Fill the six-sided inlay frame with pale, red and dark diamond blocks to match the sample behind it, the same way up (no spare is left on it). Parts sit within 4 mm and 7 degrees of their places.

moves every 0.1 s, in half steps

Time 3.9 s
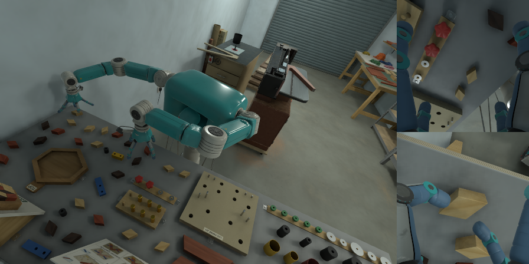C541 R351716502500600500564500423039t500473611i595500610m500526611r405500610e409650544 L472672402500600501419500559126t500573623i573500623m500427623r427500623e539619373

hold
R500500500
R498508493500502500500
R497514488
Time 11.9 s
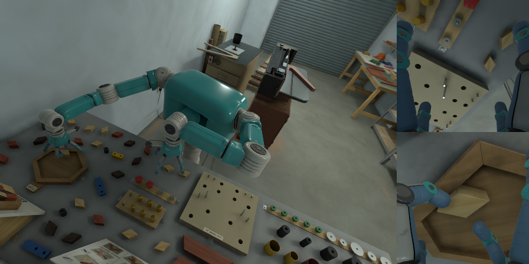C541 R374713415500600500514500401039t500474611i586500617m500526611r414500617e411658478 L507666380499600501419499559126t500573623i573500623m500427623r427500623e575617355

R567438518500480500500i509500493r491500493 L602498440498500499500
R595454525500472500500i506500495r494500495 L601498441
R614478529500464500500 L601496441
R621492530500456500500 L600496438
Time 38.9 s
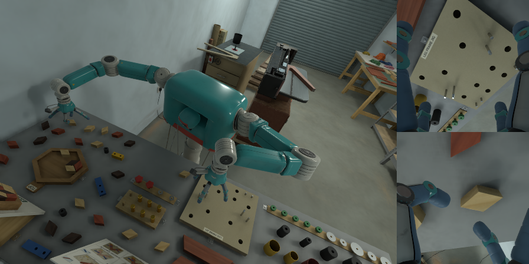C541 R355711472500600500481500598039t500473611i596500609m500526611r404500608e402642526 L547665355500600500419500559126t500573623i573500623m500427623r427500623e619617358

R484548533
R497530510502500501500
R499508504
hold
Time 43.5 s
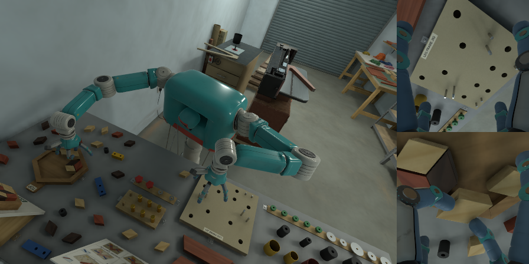C541 R389710410500600500487500599026t500479611i575500622m500519611r424500622e408649480 L546665355500600500419500559126t500573623i573500623m500427623r427500623e619617358

hold
hold
R502498501
R502502501
R502506501
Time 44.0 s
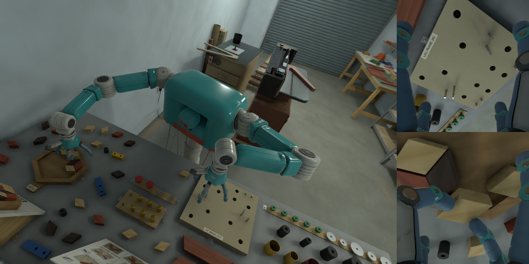C541 R389710410500600500487500599026t500479611i575500622m500519611r424500622e408649480 L546665355500600500419500559126t500573623i573500623m500427623r427500623e619617358

R502508501
R500506500
R498506499
R497506498
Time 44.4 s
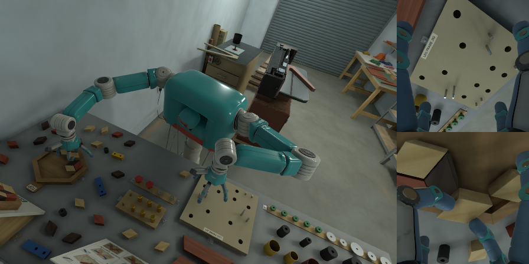C541 R389713409500600500487500599026t500479611i575500622m500519611r424500622e408651479 L547665355500600500419500559126t500573623i573500623m500427623r427500623e619617358

R498506499
R500506500
R502508501
R503508502
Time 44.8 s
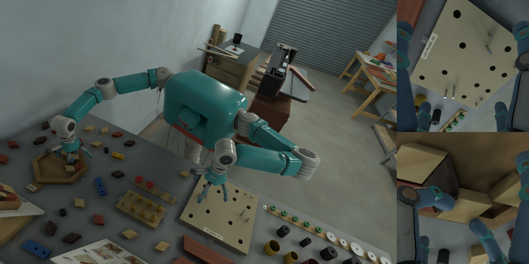C541 R389715409500600500487500599026t500479611i575500622m500519611r424500622e409652479 L546665355500600500419500559126t500573623i573500623m500427623r427500623e619617358

R503508502
hold
hold
hold
hold
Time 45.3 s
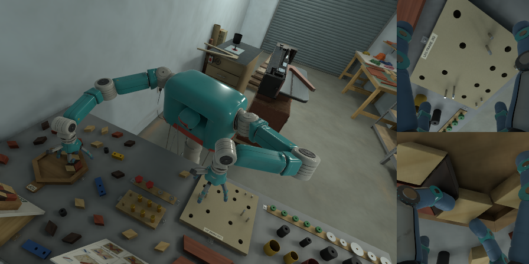C541 R389716409500600500487500599026t500479611i575500622m500519611r424500622e409652479 L546665355500600500419500559126t500573623i573500623m500427623r427500623e619617358

hold
R502494501
hold
hold
Rm500482489r501500500
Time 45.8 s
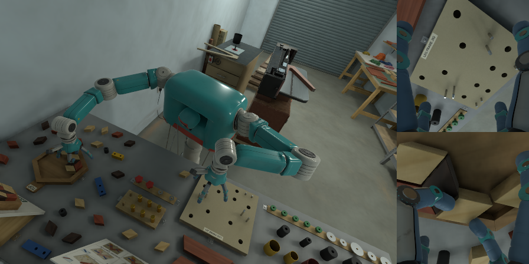C541 R389715409500600500487500599026t500479611i575500622m500519611r424500622e409652479 L546665355500600500419500559126t500573623i573500623m500427623r427500623e619617358

R500498500t500506497m500491496
R502500501t500499500m500499500r499500500
Rt500498500m500502500r499500500
Rt500496500m500503500
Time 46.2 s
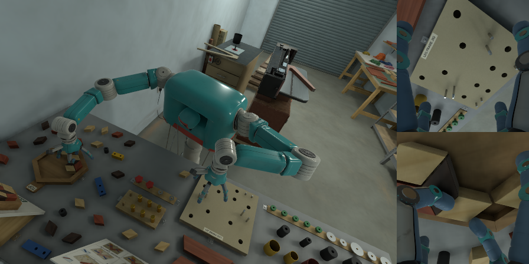C541 R389716409500600500487500599028t500478611i575500622m500520612r423500622e409652479 L546665355500600500419500559126t500573623i573500623m500427623r427500623e619617358

R500496500t500495500i501500499m500506500r499500499
R500492500t500495500i510500495m500507500r490500494
R502480501i514500492m500505499r487500493
R504464505i513500493r486500492
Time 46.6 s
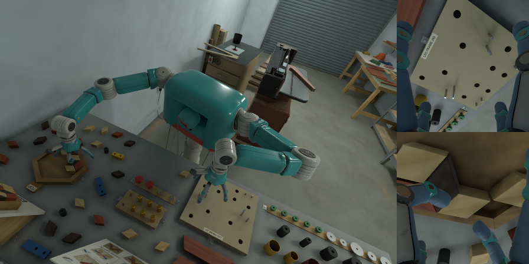C541 R389713409500600500487500599039t500473611i585500617m500526611r414500616e409651479 L546665355500600500419500559126t500573623i573500623m500427623r427500623e619617358

R514438521500496500500i511500493r489500492
R528420542500490500500i508500494
R546436571500478500500i506500495
R561466595500466500500t500501500r494500495
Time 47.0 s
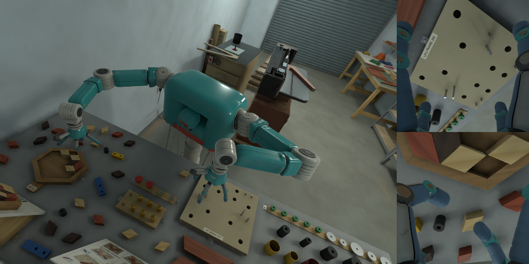C541 R397700421499600500475500597041t500473612i593500611m500527611r409500613e404645491 L547665355500600500419500559126t500573623i573500623m500427623r427500623e619617358

R567486607501458498500i503500497
R567496607501454498500i503500497
R568500605501452498500i503500497r498500498
R570500606501450498500i502500498
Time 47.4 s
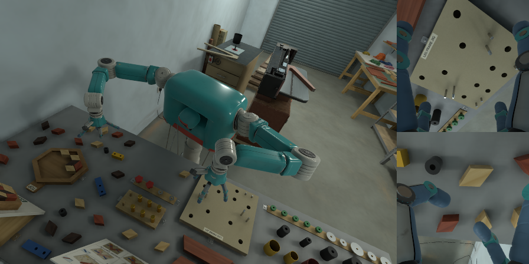C541 R411699444499600500443500582040t500474611i594500611m500527611r404500609e401640514 L546665355500600500419500559126t500573623i573500623m500427623r427500623e619617358

R568500605501454498500
R564510600501460498500r498500498
R549544578501472498500i502500498
R531576549501484498500
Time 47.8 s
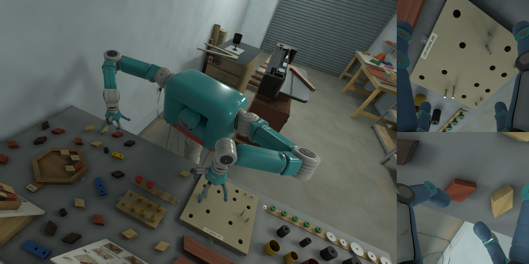C541 R423706463500600500424500565040t500474611i592500612m500527611r405500610e403636531 L547665355500600500419500559126t500573623i573500623m500427623r427500623e619617358

R513578523501492498500i502500498e500526503
R504562508i502500498r498500498
R502532501i504500496
R502508501
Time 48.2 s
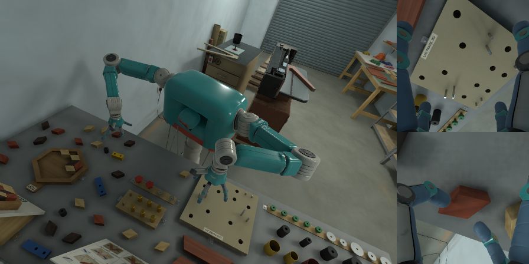C541 R424717465500600500423500564040t500474611i592500613m500527611r405500610e403641531 L547665355500600500419500559126t500573623i573500623m500427623r427500623e619617358

hold
hold
R500508500t500505500m500496500r499500499
R499516502m500495500
R499512502t500505500
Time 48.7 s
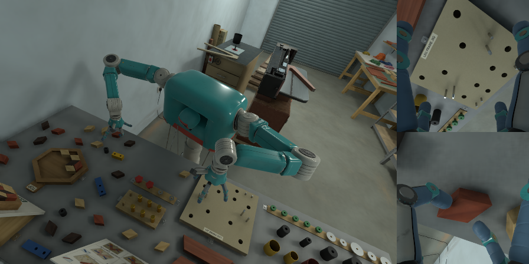C541 R424719465500600500423500564034t500477611i592500612m500524611r406500610e403642531 L547665355500600500419500559126t500573623i573500623m500427623r427500623e619617358

Rt500504500m500495500r498500498
Rm500495500
Rt500501500m500495500
Rt500502498i503500497m500494497r499500499
R502494501t500502497i502500498r500500499
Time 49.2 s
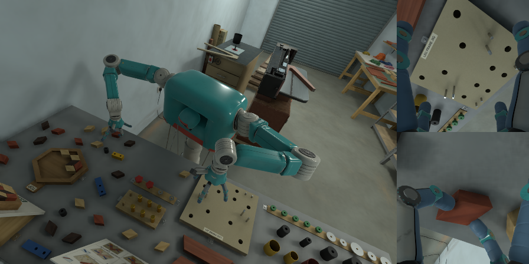C541 R424720465500600500423500564028t500479612i592500612m500520612r406500611e403642531 L547665355500600500419500559126t500573623i573500623m500427623r427500623e619617358

R503470500t500504497i501500499m500493496r501500500
R500440497i501500499r501500500
R491414488500494500500t500505498i501500499m500493497
R482404471500484500500t500506497i501500499m500492496r499500499
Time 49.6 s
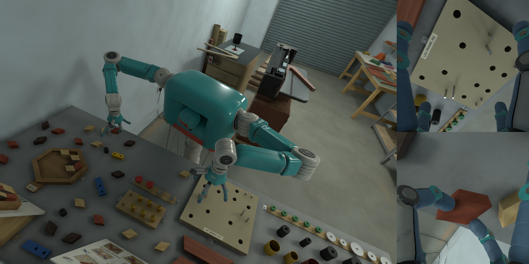C541 R423709463500600500422500562027t500479611i590500614m500520611r411500614e404637532 L547665355500600500419500559126t500573623i573500623m500427623r427500623e619617358

R458432440500466500500
R437470411500450500500t500507496i501500499m500490494r499500499
R428492400500436500500
R427498398500428500500t500508496i501500500m500488493r499500499
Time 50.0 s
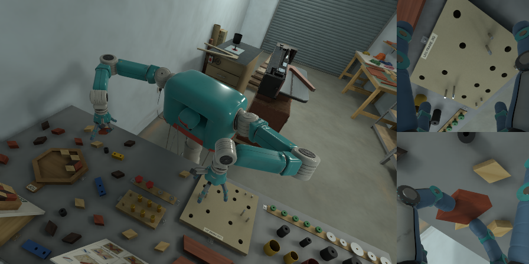C541 R411700446500600500405500531027t500480611i588500616m500520611r413500616e401639518 L546665355500600500419500559126t500573623i573500623m500427623r427500623e619617358

R430498401500426500500
R432496402500426503500t500509495i501500499m500486492r499500499
R429498402499426502500t500510494i499500501m500485491
R429500402499428502500i497500502m500484490r498500499
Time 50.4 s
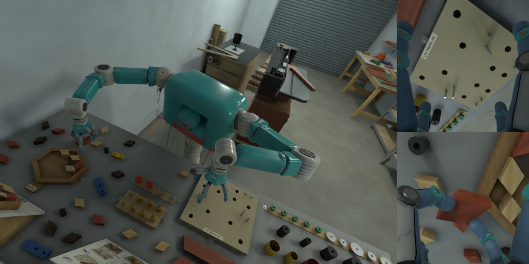C541 R395700424501600500403501476026t500480612i588500615m500520611r415500618e402644496 L547665355500600500419500559126t500573623i573500623m500427623r427500623e619617359

R437506414499442502500t500511493i496500503r498500499
R448514427499456502500i498500502m500483489
R455522440498466503500t500512492i498500501m500482488r499500499
R469534458499478504500
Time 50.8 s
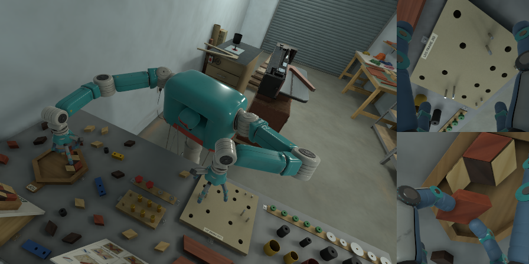C541 R384703406501600500418501443026t500480612i585500618m500520611r414500617e410645474 L547665355500600500419500559126t500573623i573500623m500427623r427500623e619617359

R480540477500490503500r501500501
R490526490r503500502
hold
hold
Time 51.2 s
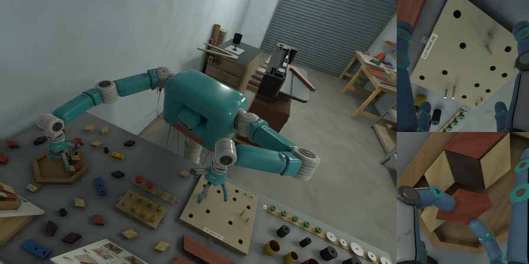C541 R381709403500600500420501439026t500480612i580500620m500520611r416500618e415648467 L546665355500600500419500559126t500573623i573500623m500427623r427500623e619617358

R500496503499500502500r498500499
Rr496500497
hold
Rr496500497
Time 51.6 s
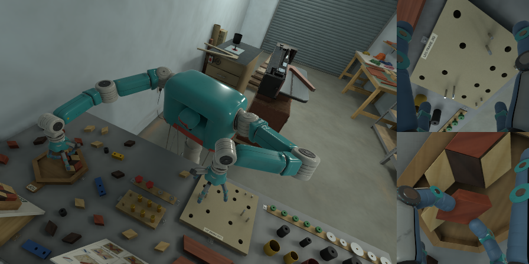C541 R381709403500600500420500439026t500480612i580500620m500520611r414500617e414648467 L546665355500600500419500559126t500573623i573500623m500427623r427500623e619617358

Rr495500496
Rr494500495
Rr494500495
Rr493500494
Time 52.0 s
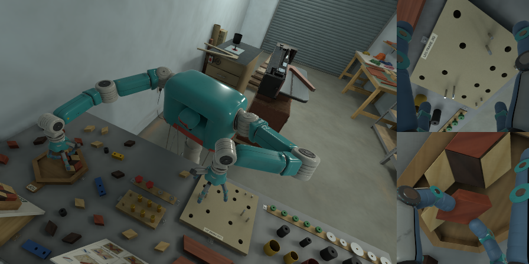C541 R381709403500600500420500439026t500480612i580500620m500520611r409500612e414648467 L546665355500600500419500559126t500573623i573500623m500427623r427500623e619617358

hold
hold
Rt500505497i515500489m500493496r500500501
Rt500509495i513500491m500487493r503500503
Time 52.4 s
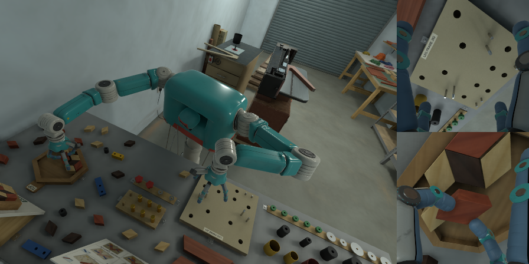C541 R381709403500600500420500439027t500480612i582500619m500520611r404500608e414648467 L546665355500600500419500559126t500573623i573500623m500427623r427500623e619617358

Rt500513492i508500494m500482488r505500504
Ri500500499r505500504
Ri496500503r505500504
Ri494500504r505500504
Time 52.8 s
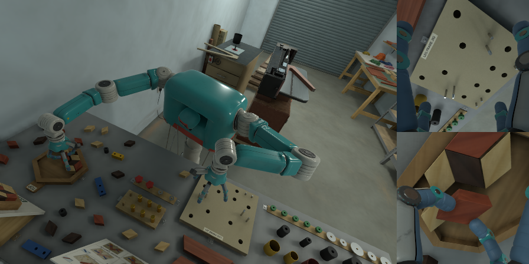C541 R381709403500600500420500439026t500480612i588500615m500520612r409500613e414648467 L546665355500600500419500559126t500573623i573500623m500427623r427500623e619617358

Ri506500495r495500495
Ri504500496r494500495
Ri506500495r494500495
Ri507500494r494500495
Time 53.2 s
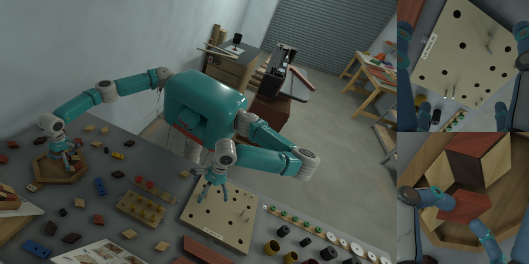C541 R381709403500600500420500439026t500480612i591500612m500520612r406500610e414648467 L546665355500600500419500559126t500573623i573500623m500427623r427500623e619617358

Ri507500494
hold
hold
hold
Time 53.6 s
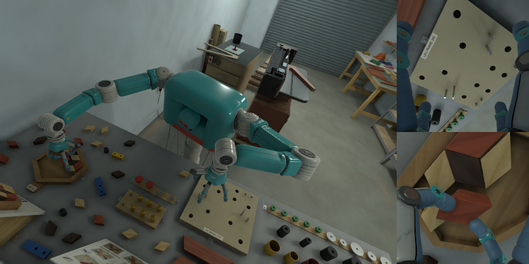C541 R381709403500600500420500439026t500480612i597500607m500520612r402500607e414648467 L546665355500600500419500559126t500573623i573500623m500427623r427500623e619617358

hold
hold
R502498501
R503502502
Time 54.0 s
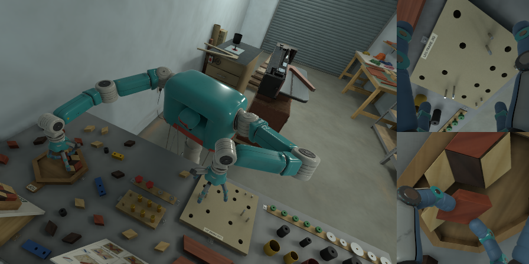C541 R381709403500600500420500439026t500480612i597500607m500520612r402500607e415648467 L546665355500600500419500559126t500573623i573500623m500427623r427500623e619617358

R503506502
R500508503
R503508502
R506506505
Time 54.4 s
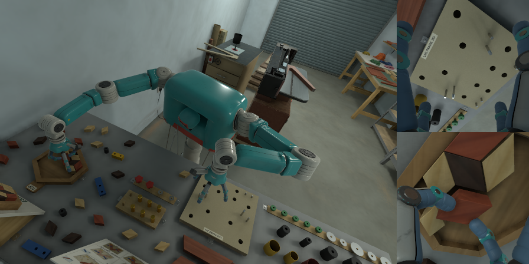C541 R382711403500600500420500439026t500480612i597500607m500520612r402500607e415649468 L546665355500600500419500559126t500573623i573500623m500427623r427500623e619617358

R506506505
R506506505
R505506504
R500506503
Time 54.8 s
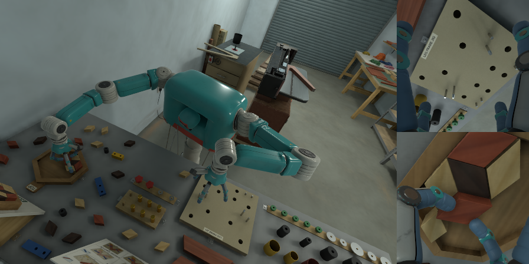C541 R383713404500600500420500440026t500480612i597500607m500520612r402500607e414650469 L546665355500600500419500559126t500573623i573500623m500427623r427500623e619617358

R502506501
R502508501
R502508501
hold
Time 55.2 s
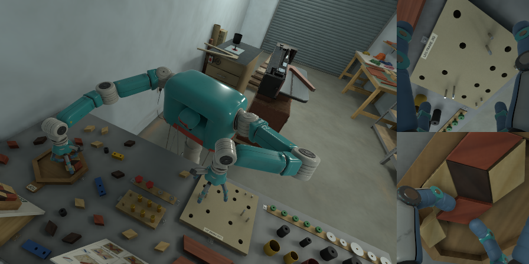C541 R383716404500600500420500439026t500480612i597500607m500520612r402500607e414651469 L546665355500600500419500559126t500573623i573500623m500427623r427500623e619617358

hold
Rt500512492m500483488
R502498501t500506496m500491495
Rt500499500m500500501
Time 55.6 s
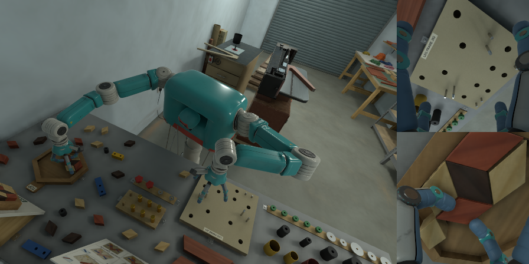C541 R383716404500600500420500439026t500480612i597500607m500520612r402500607e414651469 L546665355500600500419500559126t500573623i573500623m500427623r427500623e619617358

Rt500498500m500502500
R500498503t500497500m500503500
Rt500495500m500505499
R502494501t500493500i500500501m500506499r501500501
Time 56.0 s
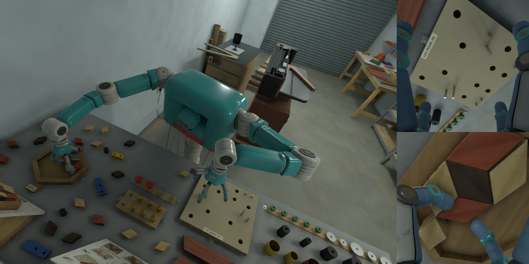C541 R383716404500600500420500439033t500477611i597500607m500523611r402500607e414652469 L547665355500600500419500559126t500573623i573500623m500427623r427500623e619617358

R502480501t500493500
R505464504500506500500t500496500m500503500
R525450517500522500500t500500499i498500501r501500501
R546442533500538500500t500501500i499500501
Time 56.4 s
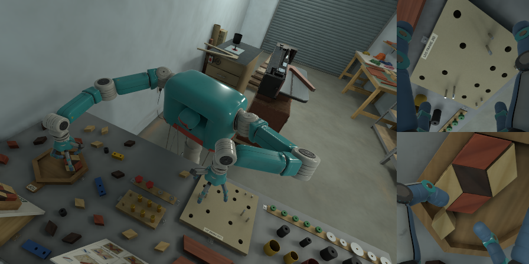C541 R386708406500600500414500449041t500472611i596500608m500527611r403500608e411649473 L546665355500600500419500559126t500573623i573500623m500427623r427500623e619617358

R560452546500552500500
R571472555500566500500t500501500
R576488556500574500500
R574496554498576499500
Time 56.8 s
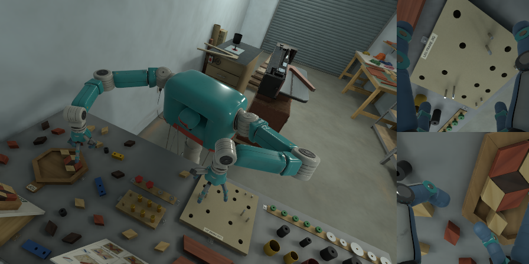C541 R401703418499600500400499496040t500473611i597500608m500527611r403500608e404646489 L546665355500600500419500559126t500573623i573500623m500427623r427500623e619617358

R572498550500578497500
R569498548500578497500
R566498548500578500500
R566498548500578500500
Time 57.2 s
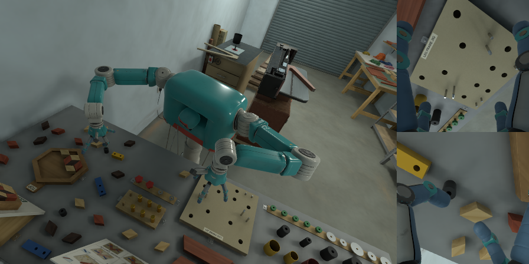C541 R416703429499600500415499552040t500473611i597500608m500527611r403500608e402646499 L546665355500600500419500559126t500573623i573500623m500427623r427500623e619617358

R566498548501578498500
R568498550500578497500
R572500550498578499500
R575502553500578500500
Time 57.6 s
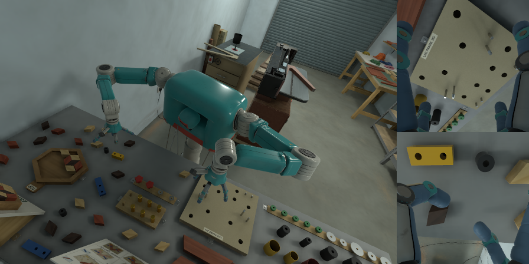C541 R431703440500600500458500591040t500473611i597500608m500527611r403500608e401647506 L546665355500600500419500559126t500573623i573500623m500427623r427500623e619617358

R577516554500574500500
R576542556500568500500e503526512
R560558546501554498500
R532560524501530498500
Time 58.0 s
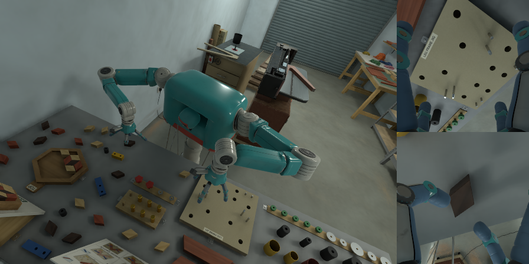C541 R445713450500600500501500600040t500473611i597500608m500527611r403500608e402652509 L547665355500600500419500559126t500573623i573500623m500427623r427500623e619617358

R510546507500510500500
R502520501
R500502500500500500500
hold
hold
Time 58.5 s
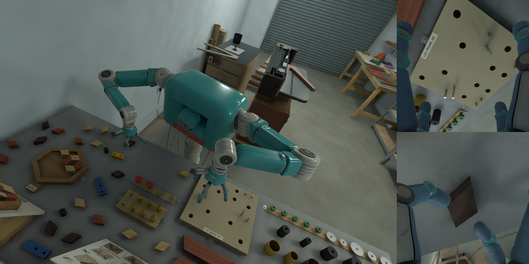C541 R445718451500600500503500600040t500473611i597500608m500527611r403500608e403656509 L547665355500600500419500559126t500573623i573500623m500427623r427500623e619617358

R502506501t500505500m500495500
R502514501
R502510501m500495500
Rt500503500m500495500
